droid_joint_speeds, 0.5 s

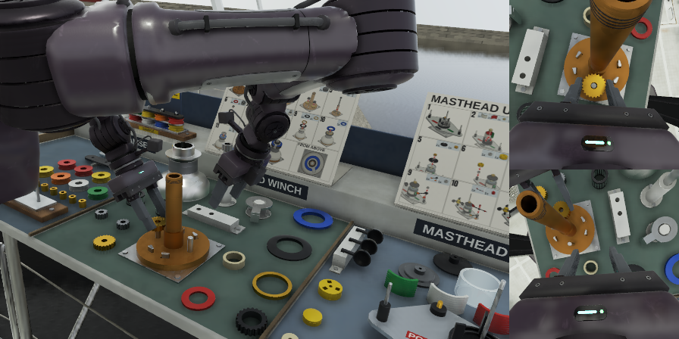R joints 103 52 -118 103 -50 17 -118, 497 -153 134, 5 42 -91, 99 -13 0, 57. L joints 82 36 -109 107 -36 -4 -108, 432 -22 63, 8 -55 -83, -99 -14 0, 44. Torso joints 804. Base. Camera -148 -561 501, 82 44 -37, 50 -86 8

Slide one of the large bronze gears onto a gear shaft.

[0.00, 0.00, 0.00, 0.00, 0.00, 0.00, 0.00, 0.49, -0.10, -0.04, -0.05, -0.10, 0.10, -0.02, -0.10, 0.70, 0.000, 0.000, 0.000, 0.000]
